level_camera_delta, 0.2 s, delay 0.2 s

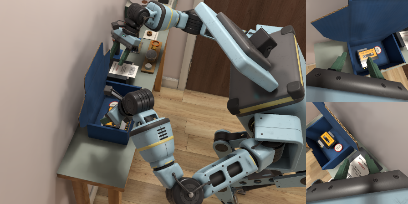R -84 953 1052, -40 81 -44, -74 -1 67, 48. L -83 941 742, -47 81 36, 60 0 80, 61. Base. Camera 1093, 6 76 65, 100 -7 0

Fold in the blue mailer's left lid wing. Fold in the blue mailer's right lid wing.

R500500500 L461488443499546500483 B500500500
